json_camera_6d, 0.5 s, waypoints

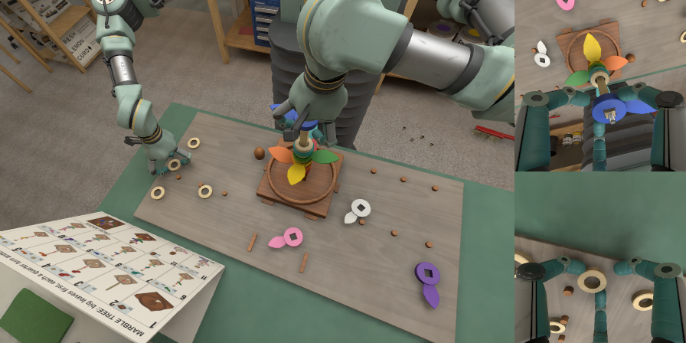R -266 -27 805, 10 46 88, 60 -74 32, 45, tips 0 -31 133, 25 15 133, -27 16 133. L 107 -93 516, 6 30 95, -100 -4 7, 46, tips 0 35 135, 21 -12 130, -28 -18 134. Base. Camera 684, -10 -46 -88
{"right": {"position": [-0.266, -0.027, 0.805], "rotation": [-0.794, -0.498, 0.348, 0.600, -0.735, 0.316], "gripper": 0.045, "thumb": [0.000, -0.031, 0.133], "index": [0.025, 0.015, 0.133], "middle": [-0.027, 0.016, 0.133]}, "left": {"position": [0.107, -0.093, 0.516], "rotation": [-0.060, 0.952, -0.301, -0.997, -0.040, 0.071], "gripper": 0.046, "thumb": [0.000, 0.035, 0.135], "index": [0.021, -0.012, 0.130], "middle": [-0.028, -0.018, 0.134]}, "base": [0.000, 0.000, 0.000]}

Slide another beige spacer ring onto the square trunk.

{"right": {"position": [-0.265, -0.036, 0.787], "rotation": [-0.794, -0.498, 0.347, 0.599, -0.736, 0.314], "gripper": 0.020, "thumb": [0.000, -0.024, 0.130], "index": [0.014, 0.009, 0.127], "middle": [-0.016, 0.008, 0.127]}, "left": {"position": [0.112, -0.065, 0.569], "rotation": [-0.073, 0.997, -0.007, -0.991, -0.074, -0.110], "gripper": 0.031, "thumb": [0.000, 0.028, 0.132], "index": [0.021, -0.012, 0.130], "middle": [-0.023, -0.009, 0.131]}, "base": [0.000, 0.000, 0.000]}
